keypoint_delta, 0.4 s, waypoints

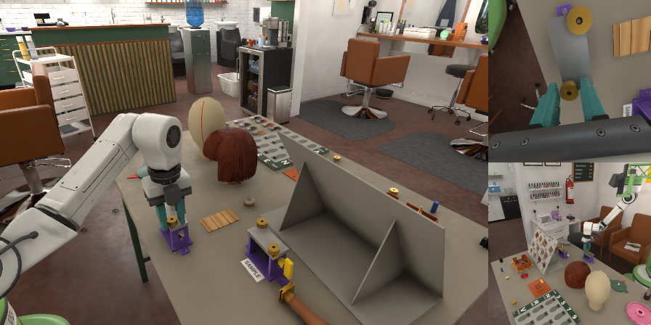R -169 456 534, 0 100 0, 86 0 52, 32. Base. Camera 550, 0 49 87, 100 -1 0

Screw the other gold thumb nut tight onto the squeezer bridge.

R499501501516499484484499517 B501500500
